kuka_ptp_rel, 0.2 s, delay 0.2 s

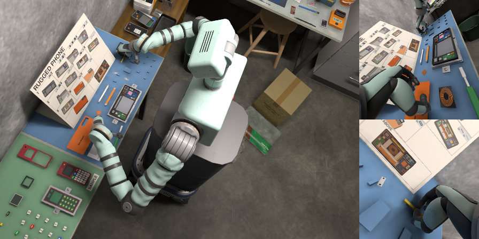R joints 25 45 -43 108 38 -79 78, 459 -209 810, 0 0 -100, 100 1 0, 0, tips 14 31 91, 16 44 92, 6 36 62. L joints 10 48 -23 122 -149 76 150, 375 197 862, 0 0 -100, -65 76 0, 14, tips 14 -21 91, 14 -58 92, 5 -36 62. Torso joints 295. Base. Camera 80 625 2297, -1 -40 -92, -91 -38 17

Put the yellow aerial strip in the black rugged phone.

R: PTP_REL {A1 0.64, A2 -1.22, A3 -0.77, A4 2.59, A5 0.10, A6 -4.27, A7 3.05}
R: SET_middle({middle_x 0.0, middle_y 0.0, middle_z -1.2})
L: PTP_REL {A1 -0.03, A2 -0.02, A3 -0.01, A4 -0.07, A5 0.03, A6 -0.06, A7 -0.04}
L: GRIP(14.3)
